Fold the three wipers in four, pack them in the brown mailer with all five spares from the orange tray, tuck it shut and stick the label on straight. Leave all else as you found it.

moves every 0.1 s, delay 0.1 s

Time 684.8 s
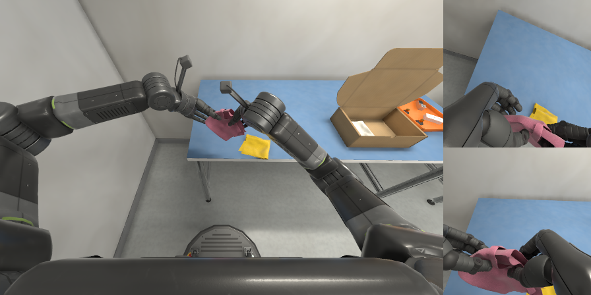C554 R510597348455587522543499590000t516539626i522552626m505552627r487547621l472549610e583601293 L496595353582557492525452416031t515476624i521431625m504430625r487430622l473428609e394556296 E500552

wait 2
R501499499500498499500 L495495500t500501500i500499500m500499500r500499500l500499500
R501499499500495497500 L489491501
R502498499501493496500 L485487501
R502498499501493496500 L484488500t500502500i500498500m500498500r500498500l500498500
R502498499501493496500 L485490500501501501500
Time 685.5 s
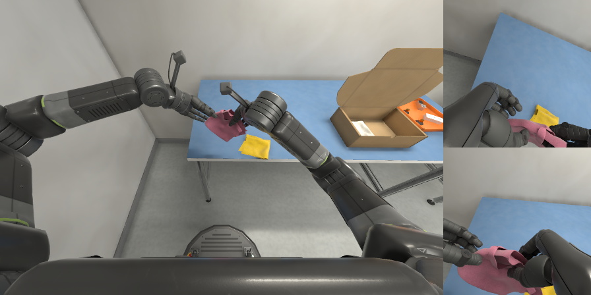C554 R511597348457588520538498593000t516539626i522552626m505552627r487547621l472549610e584600294 L492593353582557492525452416032t515477624i521430625m504429625r487429622l473427609e392555294 E500552

R503498500501492495500 L486492500502502501500
R503499500501492495500 L486493499503504501500
R503499500501492495500 L486493499505505502500
R503498500500492495500 L486493498508508503500
R504498500500492495500 L487493498510510504500
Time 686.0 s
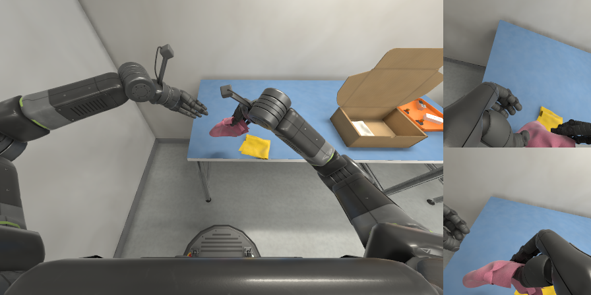C554 R512597348463591515524494597000t516539626i522552626m505552627r487547621l472549610e587598294 L484589353580559490522457413036t515478624i521428625m504428625r487427622l472425609e387554289 E500552

R504498501501492496500t505545473e509491501 L487494498512512505500
R504498501501492496500 L488495499513513505500
R504498501501492495500 L489495499514513505500e491497490
R504498500501492495500 L489496499514513506500t500502500i500498500m500498500r500498499l500498500
R504498500501493495500 L488496498513513506500
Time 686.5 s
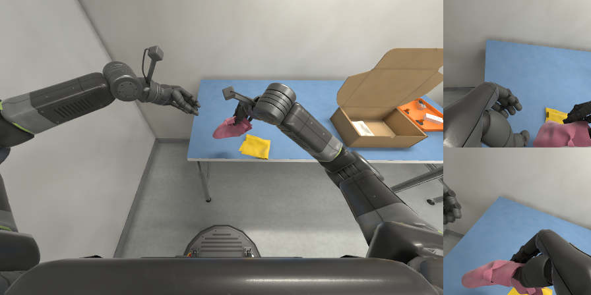C554 R514597349469594511509491599000t516539626i522553626m505552627r487547621l472549610e591594295 L477587353572568488505478403036t515478624i521428625m504428625r487427622l472425609e383554284 E500552

R505497501501493496500 L488497499512512505500r500498500
R505498501501493496500 L489499500511511504500
R506498501501492496500 L489500500511511504500
R505498500500492496500 L489500501511511504500
R506497501500493496500 L489499502511511504500
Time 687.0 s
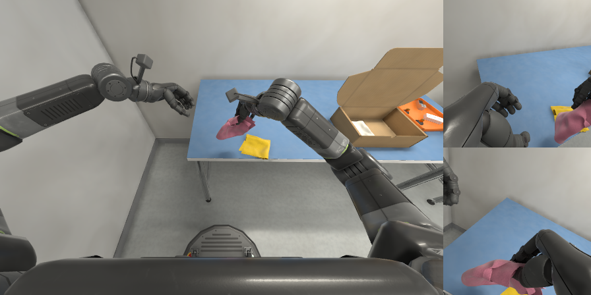C554 R516596349475596509496490599000t516539625i522553626m505552627r487547621l472549610e594592295 L471587353564576489486497401039t515480624i521426625m504426625r487425622l472424609e379554280 E500552

R506498501501494496500 L490500503511510504500
R506498501501494496500 L491501503511510505500
R505498501501493496500 L491501503511510504500
R505498501501494496500 L492501503510510504500
R505498500500494497500 L492503503509510504500
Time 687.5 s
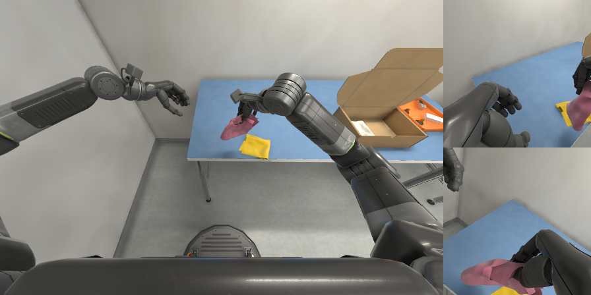C554 R519596350480598508485489598000t516539625i522553626m505552627r487547621l472549610e596589295 L466587355557582492470512405039t515480624i521426625m504426625r487425622l472424609e378556278 E500552

R505498500500495497500 L493502504509509504500
R505498501500495497500 L494503504509508503500
R505498501501496497500 L495503504508508503500
R505498501501496498500 L495503503508508503500
R505498500501497498500 L496503503507507503500
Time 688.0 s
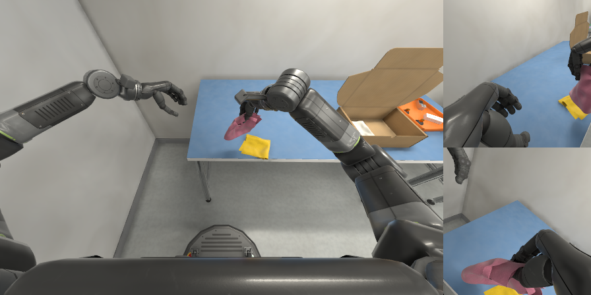C554 R521595351485599507476490596000t516539625i522553626m505552627r487547621l472549610e598587295 L462590358551586497454524415039t515480624i521426625m504426625r487425622l472424609e378559277 E500552

R505498500500497498500 L496503503506506503500
R504498500500497499500 L497503502505505502500
hold
L500499500502501500500
hold
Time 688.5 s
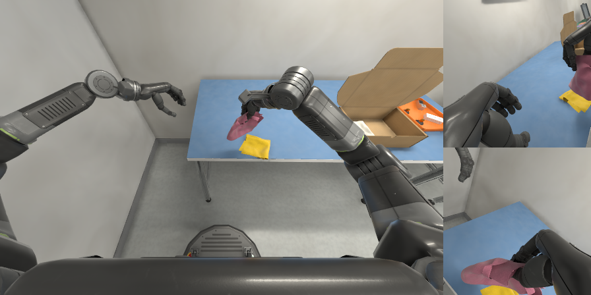C554 R523595351487599506471490595000t516539625i522553626m505552627r487547621l472549610e599586294 L460591359548588500446529421039t515480624i521426625m504426625r487425622l472424609e378562277 E500552

hold
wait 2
B501498500
L501499499 B502491500
B504481500
R504500500500500500500 B506470500
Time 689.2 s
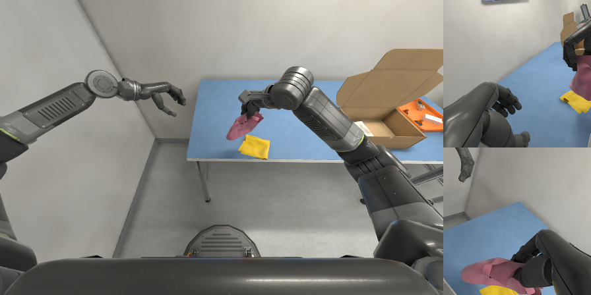C554 R523595351487599506471490595000t516539625i522553626m505552627r487547621l472549610e601586295 L460591359548588501446530421039t515480624i521426625m504426625r487425622l472424609e379562278 E500552

B509461500
B511452500
B512444500
B513439500
R500498498 B514435500
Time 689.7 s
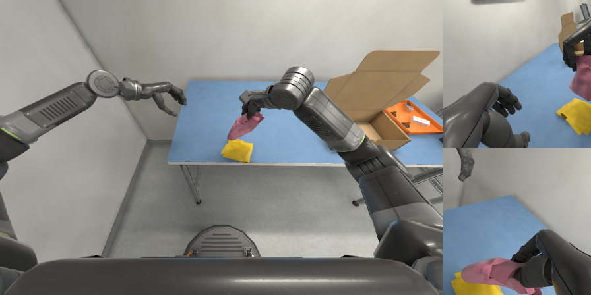C554 R523595352487599506471490595000t516539625i522553626m505552627r487547621l472549610e600586294 L461591359548588501446530421039t515480624i521426625m504426625r487425622l472424609e379562278 E500552

B515432500
B515430499
B516430499
B515432500
B514436500
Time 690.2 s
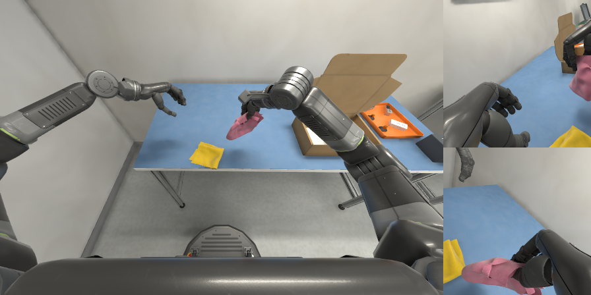C554 R523595351487599506471490595000t516539625i522553626m505552627r487547621l472549610e596586294 L460591359547588501446530421039t515480624i521426625m504426625r487425622l472424609e374562277 E500552

B513439500
B512446500
B510454500
B508462500
B506473500
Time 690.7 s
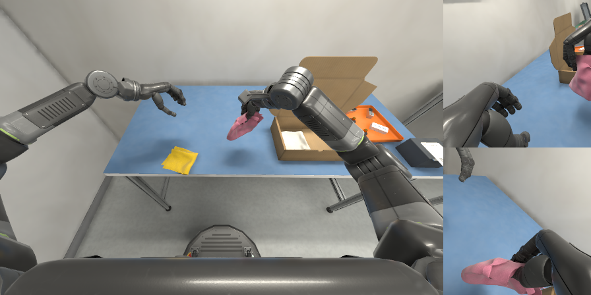C554 R522595351487599506471490595000t516539625i522553626m505552627r487547621l472549610e596586294 L459591359547588501446530421039t515480624i521426625m504426625r487425622l472424609e375562277 E500552

B504483500
B502492500
hold
hold
hold
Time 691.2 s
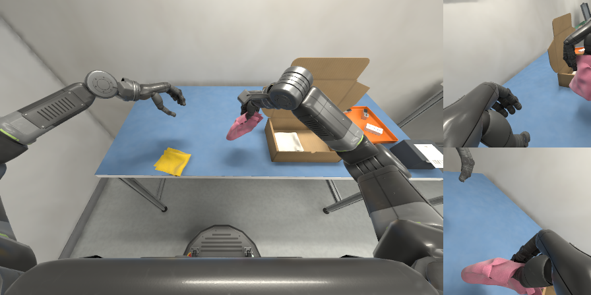C554 R522595351487599506471490595000t516539625i522553626m505552627r487547621l472549610e599586294 L459591359548588501446530421039t515480624i521426625m504426625r487425622l472424609e378562277 E500552

hold
hold
R502500500500497500500
R502500500501494499500
R502500501501493499500
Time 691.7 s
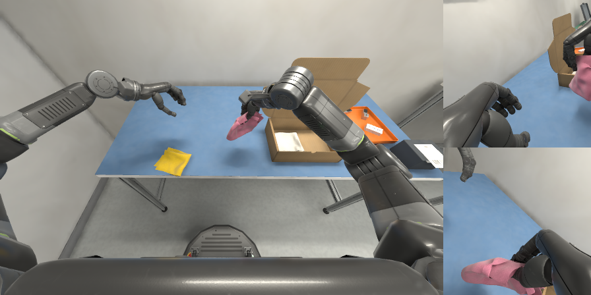C554 R523595351487599506470490595000t516539625i522553626m505552627r487547621l472549610e599586294 L460591359548588501446530421039t515480624i521426625m504426625r487425622l472424609e378562277 E500552

R503500501501492499500
R504501502501491499500
R505502501501490498500
R505502501501490498500
R505502502501490498500
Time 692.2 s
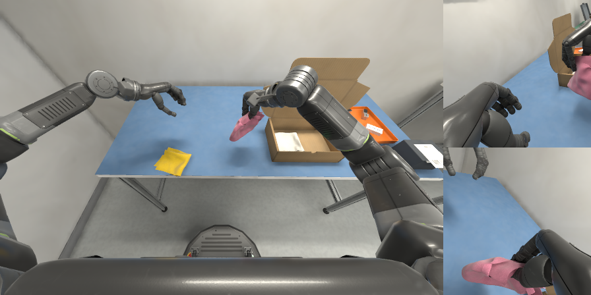C554 R524596352489599506456490589000t517539625i522553626m505552627r487547621l472549610e602586293 L460591359548588501446530421039t515480624i521426625m504426625r487425622l472424609e378562277 E500552

R505503502501489499500
R506503502501488499500
R507504502501488498500
R507503502502487498500
R508504502502487498500
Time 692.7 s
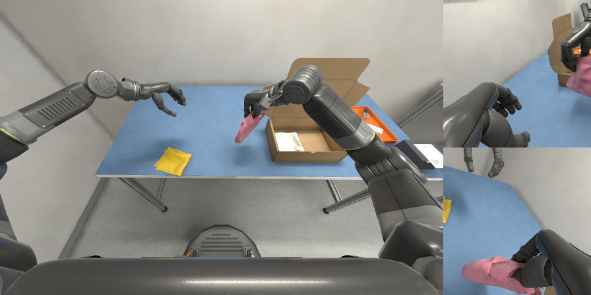C554 R527598354491599506438490578000t517539625i522553626m505552627r487547621l472549610e604585291 L460591359548588501446530421039t515480624i521426625m504426625r487425622l472424609e378562277 E500552

R509504502502486499500
R510505502502486499500
R510505502502486498500
R510506503502486498500
R511506503502484498500
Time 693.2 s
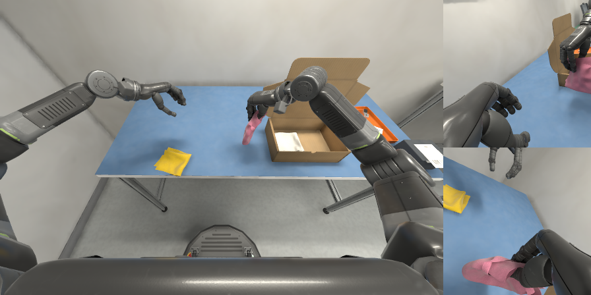C554 R531601356493599507421490561000t517539625i522553626m505552627r487547621l472549610e607585290 L460591359548588501446530421039t515480624i521426625m504426625r487425622l472424609e378562277 E500552

R512507503503482499500
R513508503503481499500
R514509503503481498500
R515509503504481498500
R516508503504483499500
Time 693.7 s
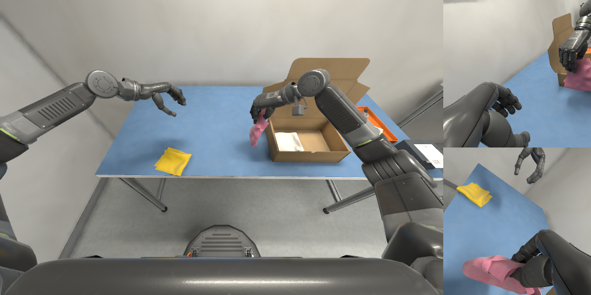C554 R537605358493599510406490533000t517539625i522553627m505552627r487547621l472549610e607585289 L460591359548588501446530421039t515480624i521426625m504426625r487425622l472424609e378562277 E500552

R518509502503486499500
R520508501503491500500
R522507500502495500500
R525505499501498501500
R528505499501499501500
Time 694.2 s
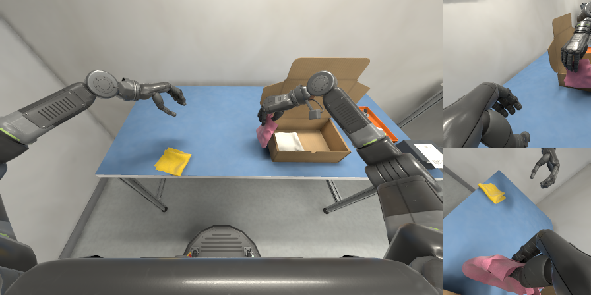C554 R547610359492599513402490515000t517539625i522553627m505552627r487547621l472549610e609585287 L460591359548588501446530421039t515480624i521426625m504426625r487425622l472424609e378562277 E500552

R531504499501500502500
R532505499500500503500
R530506499500500503500
R528507499500500504500
R527509498501500505500
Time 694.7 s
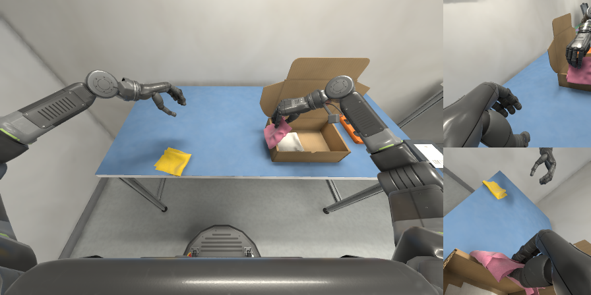C554 R560612359488598514402486515000t517539625i522553627m505552627r487547621l472549610e614586282 L460591359548588501446530421039t515480624i521426625m504426625r487425622l472424609e378562277 E500552

R526511498501500506500e508502488
R525514498501500507500
R522515498501500507500
R519517498501500506500
R517517498501500504500
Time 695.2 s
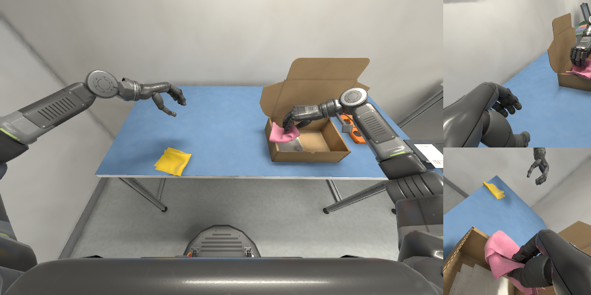C554 R573619359476596516405474515000t517539625i522553627m505552627r487547621l472549610e617587276 L460591359548588501446530421039t515480624i521426625m504426625r487425622l472424609e378562277 E500552

R516518498501500504500
R515518497501500504500
R514517498501500505500
R514516498501500505500
R514515498501500504500
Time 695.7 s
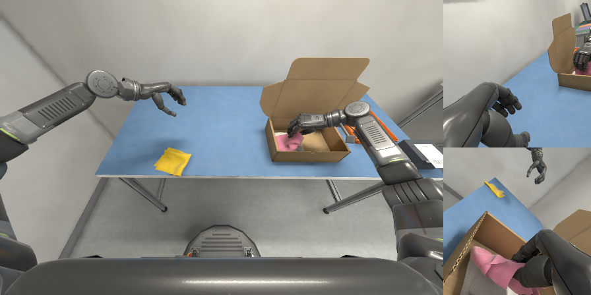C554 R580628358469593517407466514000t517539625i522553627m505552627r487547621l472549610e616591274 L460591359548588501446530421039t515480624i521426625m504426625r487425622l472424609e378562277 E500552

R513513498501500504500
R513511497500500504500
R513509497500500504500
R513507498501500504500
R511506498501500504500
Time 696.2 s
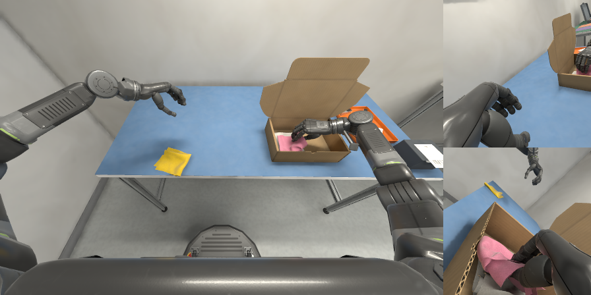C554 R587634357462591518410459514000t517539625i522553627m505552627r487547621l472549610e615593275 L460591359548588501446530421039t515480624i521426625m504426625r487425622l472424609e378562277 E500552

R507504498
hold
hold
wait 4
R499498499
hold
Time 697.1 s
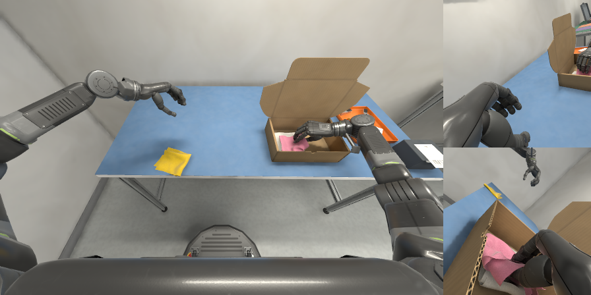C554 R589636357459589518411457514000t517539625i522553627m505552627r487547621l472549610e614593276 L460591359548588501446530421039t515480624i521426625m504426625r487425622l472424609e378562277 E500552

hold
hold
Rt504541477i497474488m500488493r500501501l500502500
Rt501523489i498489495m500497496r500507501l499507500
Rt499500497i499503498m500507498r500511501l500512500
Rt498491499i500510500m501511500r500513500l500514500
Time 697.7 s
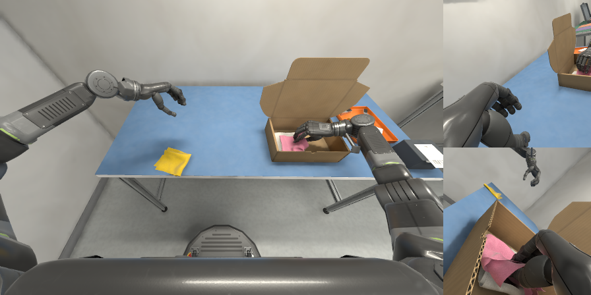C554 R589636357459589518411457514000t517540625i521555627m504552625r487551622l472553610e614593275 L460591359548588501446530421039t515480624i521426625m504426625r487425622l472424609e378562277 E500552

Rt498489500i501509499m500510501r500508499l501508500
Ri500507500r500505499l501505500
Rt500497500i500501499m500501500
Ri500499500
Rt500497500i500503500m500503500r500504500l500504500
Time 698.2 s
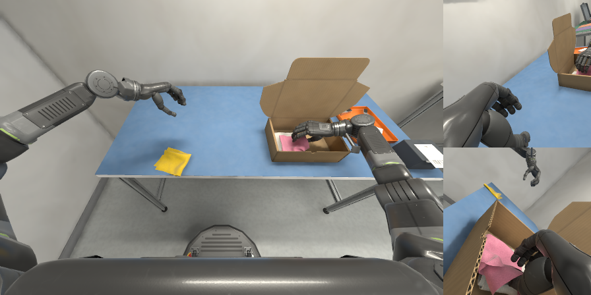C554 R589636357459589518411457514018t515530624i521563625m504563626r487563621l473565610e614593275 L460591359548588501446530421039t515480624i521426625m504426625r487425622l472424609e378562277 E500552

hold
Rm500503500
hold
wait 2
R502499499t500499500i500501500m500501500r500502500l500502500
R505499499
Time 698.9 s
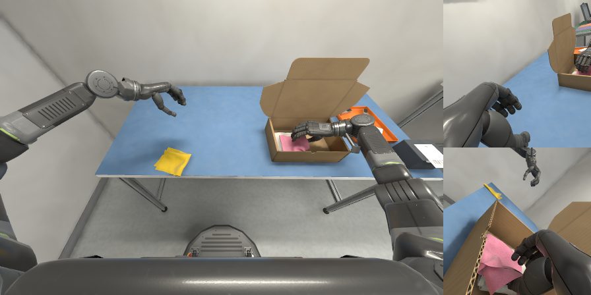C554 R589636357459589518411457514024t515527624i521567625m504566625r487566621l473568610e614593275 L460591359548588501446530421039t515480624i521426625m504426625r487425622l472424609e378562277 E500552

R508498499
R510497499
R512496498
R514495498
R515494498500500499500
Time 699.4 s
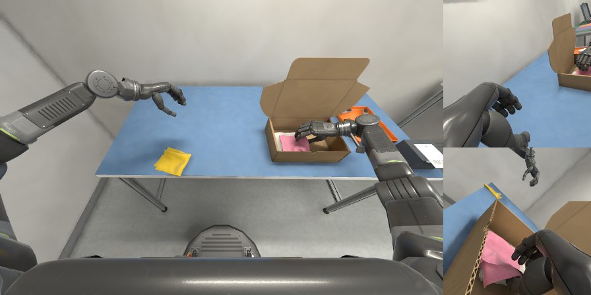C554 R594635357459589518411457514026t515527624i521567625m504567625r487568621l473570610e614592277 L460591359548588501446530421039t515480624i521426625m504426625r487425622l472424609e378562277 E500552

R516493498500500498500
R515492498499500497500
R515490497499500496500
R514486498499500495500
R512483497499500495500
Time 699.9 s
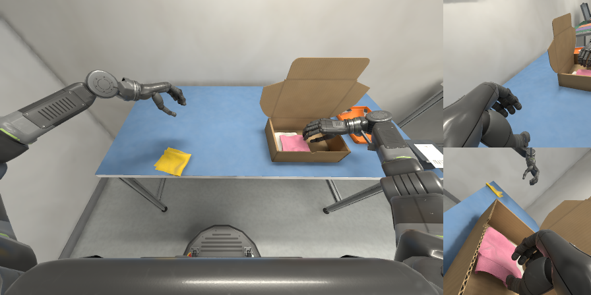C554 R602632356463591518409460514026t515527624i521567625m504567625r487568621l473570610e615589278 L460591359548588501446530421039t515480624i521426625m504426625r487425622l472424609e378562277 E500552

R509477498500500496500
R505472498500500496500e511487495
R502467498500500497500
R499463497499500497500
R496462496499500498500
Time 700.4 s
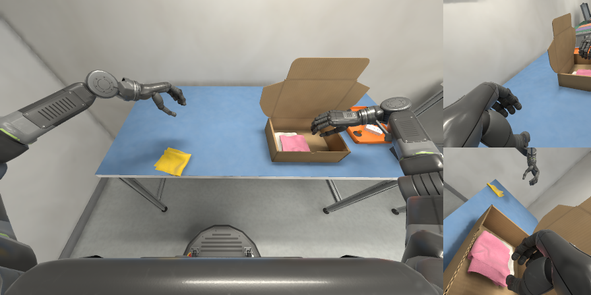C554 R605620356469594517407467514026t515527624i521567625m504567625r487568621l473570610e619583276 L460591359548588501446530421039t515480624i521426625m504426625r487425622l472424609e378562277 E500552

R495465496499500497500
R495473496500500498500
R497485498
hold
hold
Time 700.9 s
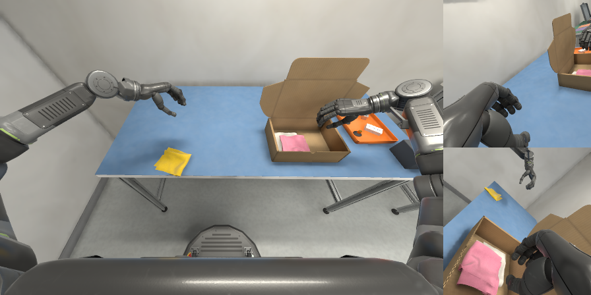C554 R604607355473595516406470515026t515527624i521567625m504567625r487568621l473570610e623579274 L460591359548588501446530421039t515480624i521426625m504426625r487425622l472424609e378562278 E500552

hold
R491496499t500497501i500503500m500503500r500503500l500503500 L497501494504498499500t500503500i500497500m500497500r500498500l500497500
R482492498499501500500t500493501i500507500m500507500r500507500l500507500 L494504489507497498500t500506500i500495500m500495500r500495500l500495500
R475489498499502500500t500493500 L491507484510496498500
R471487498498503500500 L490507483512495498500
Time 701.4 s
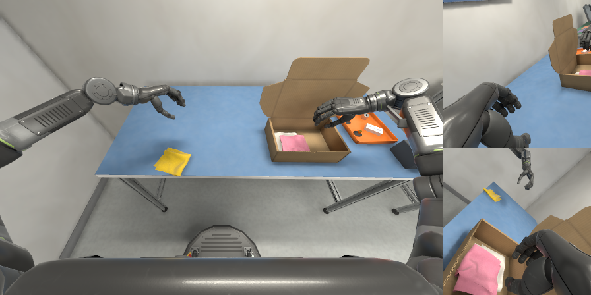C554 R600606354472595516406470516035t515522625i521572625m504572625r487573621l472575610e623579273 L458592357549587507448535422047t515484624i521423625m504422625r487422622l472420609e376562274 E500552

R468488499498503500500e502499496 L490509481513494497500l500499500
R466489499498503500500 L491511480513494497500
R469490499498504501500 L492512480512494498500
R472493498498504501500 L494510481510495498500
R475494499498503501500 L496509482509496498500
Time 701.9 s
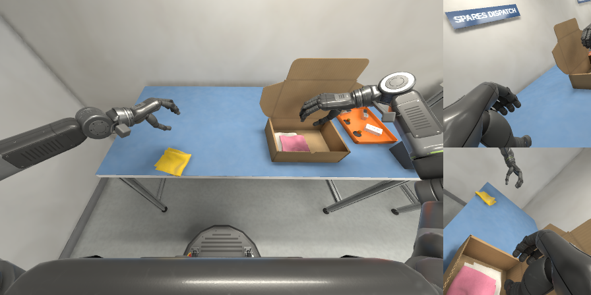C554 R585601354473595514407471522040t514519624i521574625m504574626r487575621l472577610e624580272 L454598350550581531458553427050t515486624i521421625m504421625r487420622l472418609e369563261 E500552

R477496499498503501500 L498508483508497498500
R479497499499503501500 L498508485507497498500
R481498498499503501500 L497508486507496499500
R481498498499503500500 L497509486507496499500
R481498498498503500500 L497509486506496499500
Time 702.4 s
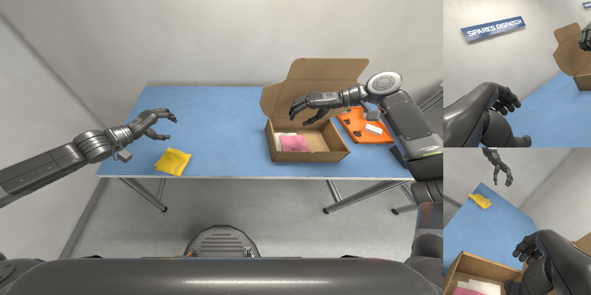C554 R574600354473595512409470528040t514519624i521574625m504574626r487575621l472577610e623581272 L453602342550575544464564432050t515486624i521421625m504421625r487420622l472418609e368572249 E500552

R479498498498503501500 L497510484507496499500
R478498498498504501500 L497511482507496499500
R476498497498505501500 L496513480508496498500
R474497496498506501500 L496514480508495498500
R466498495496508502500e499501502 L496519474510493498500
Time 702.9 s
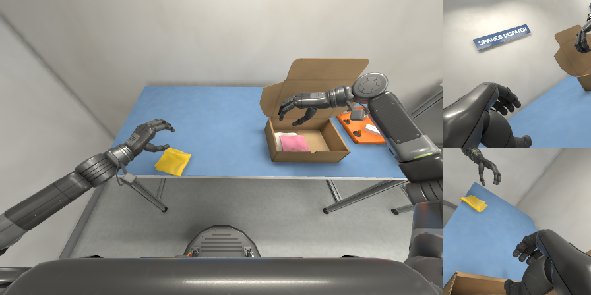C554 R564600353473596511411471534040t514519624i521574625m504574626r487575621l472577610e622583273 L452606336548569555469572437050t515486624i521421625m504421625r487420622l472418609e371587234 E500552

R458498494495510503500e497501505 L496524467512492498500
R454498493495510503500 L496526464512491498500
R454498493495510503500 L497526465511491499500
R456500493495510504500 L500524468510491499500
R458500494494511505500 L501523472509492499500
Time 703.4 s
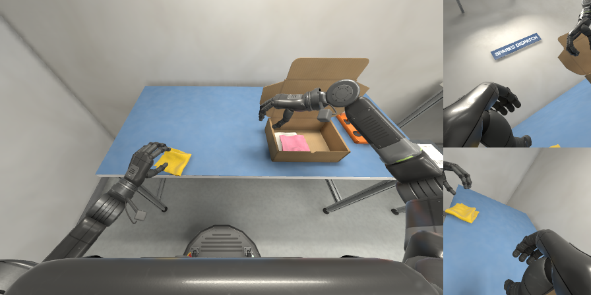C554 R542599350470595507419471552040t514519624i521574625m504574626r487575621l472577610e620584276 L449618320540554574480584450050t515486624i521421625m504421625r487420622l472418609e391607205 E500552

R460501494494510505500 L502522475508493499500
R462501495495510505500 L501520477507494500500
R464502495495509505500 L501519479505494500500e541503473
R468502495495509505500 L501516482504495500500
R472502496495508505500 L501515485503495500500
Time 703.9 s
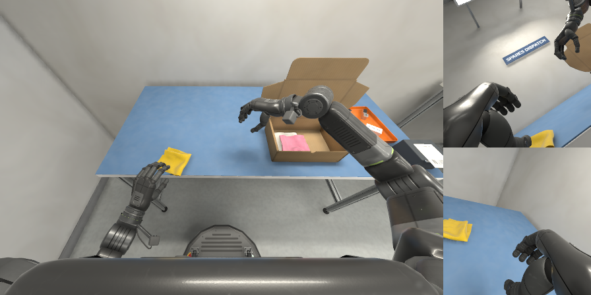C554 R523599347463593504432470567040t514519624i521574625m504574626r487575621l472577610e614588281 L450627308531544584486590458050t515486624i521421625m504421625r487420622l472418609e415612185 E500552

R477502497496506504500 L500513487503496500500
R486501498498504502500 L500507493
R494500499499502501500 L500503498
hold
hold
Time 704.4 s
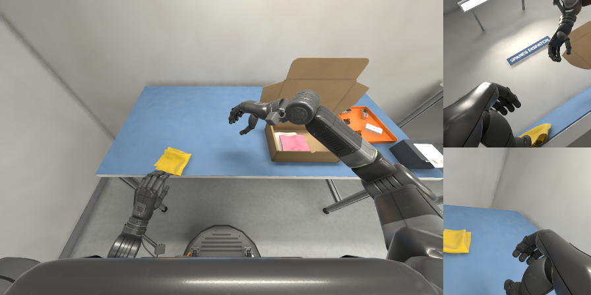C554 R515600345459591503439471573040t514519624i521574625m504574626r487575621l472577610e609591284 L450631303527541587488591461050t515486624i521421625m504421625r487420622l472418609e425612180 E500552

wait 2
R500500502
R500501503 L499500502
R500501503
R500501502 L499500502
hold
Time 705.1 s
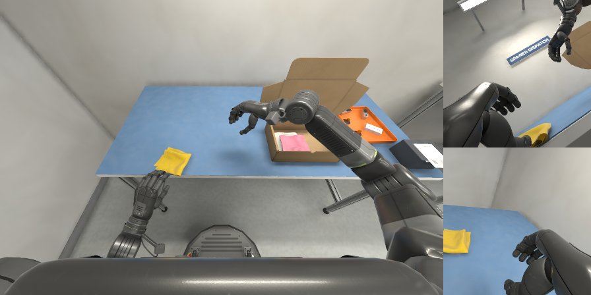C554 R515600345459591503439470573040t514519624i521574625m504574626r487575621l472577610e609591284 L449631304527541587488591461050t515486624i521421625m504421625r487420622l472418609e424612180 E500552

hold
L503505504502498499500t500498500i500501500m500502500r500502500l500502500
L506511507504497499500m500501500r500505500l500505500
L508517511505496498500t501488499i500506500m500503500
L508518513504496499500t500498500i500502500r500502500l500502500
L507518515t501494500i500503500m500503500r500501500
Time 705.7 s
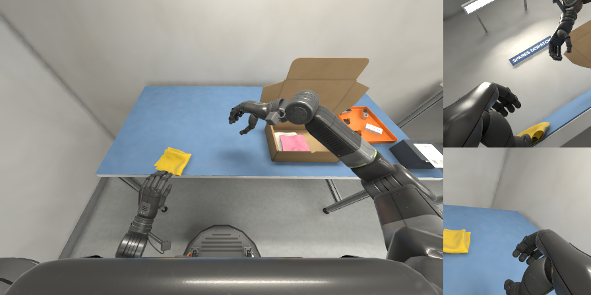C554 R515600346459591503439470573040t514519624i521574625m504574626r487575621l472577610e609591284 L451635306525537590490593465044t515482624i521423625m504422625r487424622l472423609e430616183 E500552

L506517516501499500500t501482496i500510498m500507499
L504515515t500497500i500502500m500501500
L503512513t499506501i500498501
L501507508t499512502
hold
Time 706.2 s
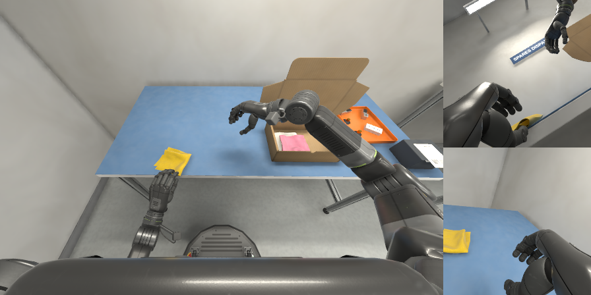C554 R515600345459591503439470573040t514519624i521574625m504574626r487575621l472577610e609591284 L454643313523534591491594467032t515474624i521428625m504426625r487425622l472423609e435622191 E500552

Li500499500
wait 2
L500500501
hold
L500500502
L500500504
L501500505
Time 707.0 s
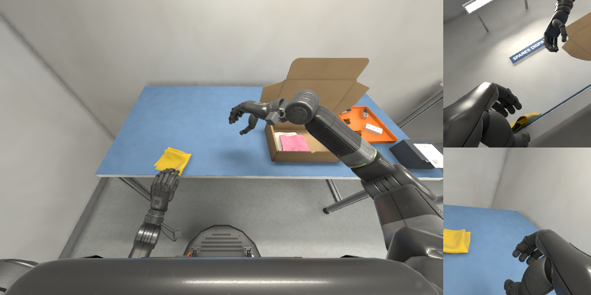C554 R515600345459591503439470573040t514519624i521574625m504574626r487575621l472577610e609591284 L454644314523534591491594467040t515481624i521426626m504425625r487425622l472423609e435623192 E500552

L501500505
L500499504
L500499503
L500499503
L500500503
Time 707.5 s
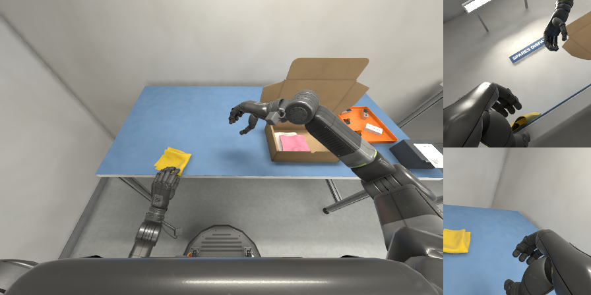C554 R515600345459591503439470573040t514519624i521574625m504574626r487575621l472577610e609591284 L454644316523534591491594467040t515481624i521426626m504425625r487425622l472423609e435624193 E500552

L500500503
L500500503
L500499503
L500499503
L500500500
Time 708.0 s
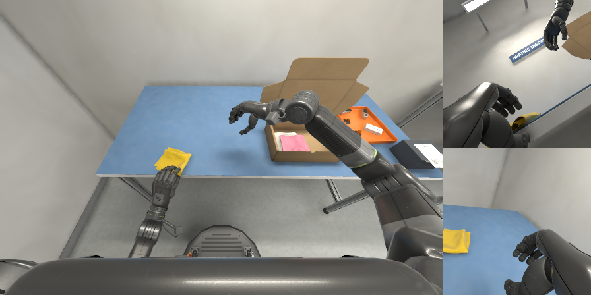C554 R515600345459591503439470573040t514519624i521574625m504574626r487575621l472577610e609591284 L454644317523534591491594467040t515481624i521426626m504425625r487425622l472423609e435624194 E500552

hold
hold
hold
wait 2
L499498501
L498496500
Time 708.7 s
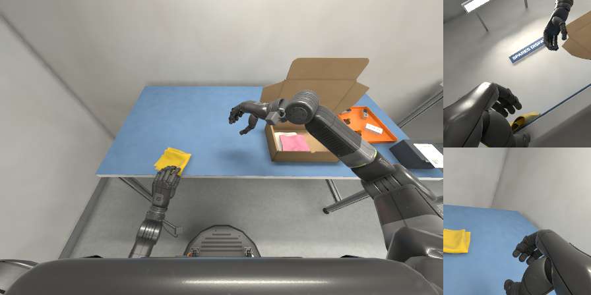C554 R515600345459591503439470573040t514519624i521574625m504574626r487575621l472577610e609591284 L454644317523534591491594467040t515481624i521426626m504425625r487425622l472423609e435624194 E500552

L498495500
L498494500
L499494500
L499494500
L499494500
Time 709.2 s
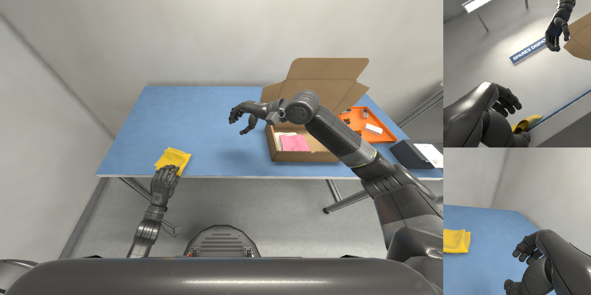C554 R515600345459591503439470573040t514519624i521574625m504574626r487575621l472577610e609591284 L454641317523534591491594467041t515481624i521426626m504425625r487425622l472423609e434624193 E500552

L499494501
L499495501
L500495502
L500495502
L500495502
